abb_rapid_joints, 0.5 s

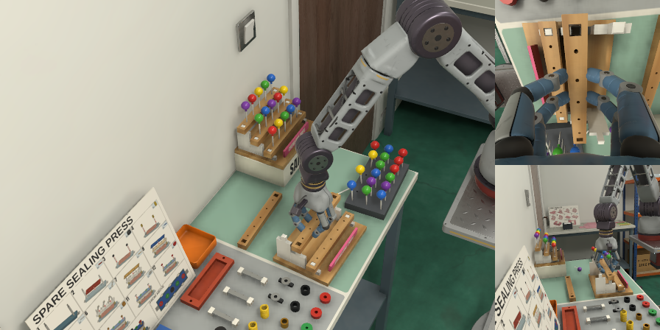R joints -41 36 111 0 32 45, 650 348 96, 1 1 -100, 100 -6 1, 20, tips 19 -18 146, 18 18 146, -18 19 146, -18 -18 146. Torso joints 463. Base. Camera 158 1352 1350, 41 -61 -68, -86 -51 -7
MoveAbsJ [-41.4,36.4,110.5,0.3,32.3,44.7], vmax, fine, tool0;
g_MoveTo 20.3;
Set_thumb [18.6,-18.2,145.7];
Set_index [18.4,18.1,146.1];
Set_middle [-18.4,18.5,145.7];
Set_ring [-18.4,-17.8,145.8];
Set_torso [462.7];
Set_base [0.0,0.0,0.0];

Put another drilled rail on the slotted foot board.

MoveAbsJ [-41.5,37.0,110.7,0.3,31.5,45.2], vmax, fine, tool0;
g_MoveTo 5.4;
Set_thumb [18.6,-3.6,139.8];
Set_index [18.4,-4.3,136.6];
Set_middle [-18.4,-2.9,136.7];
Set_ring [-18.4,2.8,136.7];
